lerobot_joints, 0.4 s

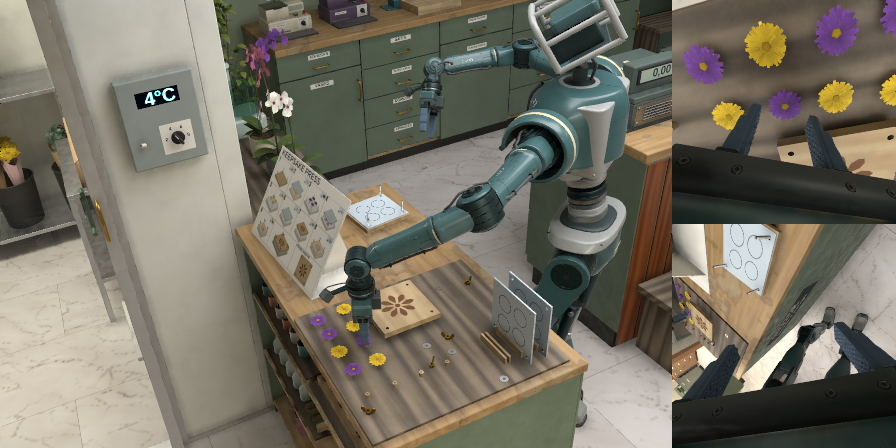R joints 92 34 -95 74 -54 74 -160, 526 -93 1071, -16 55 -82, 19 -80 -57, 110. L joints 51 93 -80 68 -76 64 5, 286 680 914, -1 -1 -100, 55 -84 0, 52. Torso joints 476. Base. Camera -448 1700 2034, 52 -67 -54, -82 -57 -9
{"right_j1.pos": 92.1, "right_j2.pos": 34.0, "right_j3.pos": -95.4, "right_j4.pos": 74.3, "right_j5.pos": -54.0, "right_j6.pos": 73.7, "right_j7.pos": -159.6, "right_grip.pos": 100, "left_j1.pos": 50.6, "left_j2.pos": 92.7, "left_j3.pos": -79.9, "left_j4.pos": 68.1, "left_j5.pos": -76.1, "left_j6.pos": 64.4, "left_j7.pos": 5.5, "left_grip.pos": 48, "t1.pos": 475.6, "forward.pos": 0.0, "left.pos": 0.0, "turn_left.pos": 0.0}

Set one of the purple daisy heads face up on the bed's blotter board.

{"right_j1.pos": 92.1, "right_j2.pos": 33.9, "right_j3.pos": -95.4, "right_j4.pos": 74.3, "right_j5.pos": -54.0, "right_j6.pos": 73.7, "right_j7.pos": -159.6, "right_grip.pos": 100, "left_j1.pos": 49.9, "left_j2.pos": 91.1, "left_j3.pos": -80.3, "left_j4.pos": 66.2, "left_j5.pos": -75.7, "left_j6.pos": 63.3, "left_j7.pos": 4.9, "left_grip.pos": 48, "t1.pos": 475.5, "forward.pos": 0.0, "left.pos": -0.2, "turn_left.pos": 0.0}
